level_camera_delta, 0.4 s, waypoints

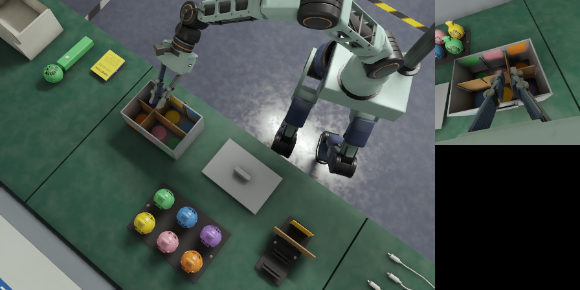R -187 973 471, -45 67 -59, -80 0 60, 16. Base. Camera 1083, 0 95 31, 100 0 0

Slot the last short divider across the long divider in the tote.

R559480435500471500500 B500500500
